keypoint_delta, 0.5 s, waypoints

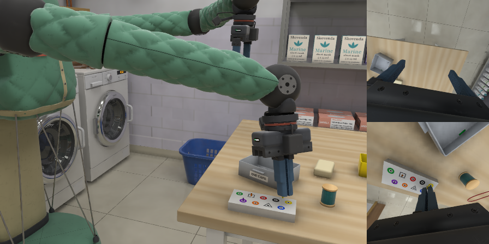R 209 310 594, 9 97 -24, 94 0 35, 3. L 185 110 1047, 0 100 0, 42 0 91, 110. Camera 1157, 0 28 96, 100 -1 0

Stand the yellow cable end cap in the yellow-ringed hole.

R511503496496500498505500501 L501501500
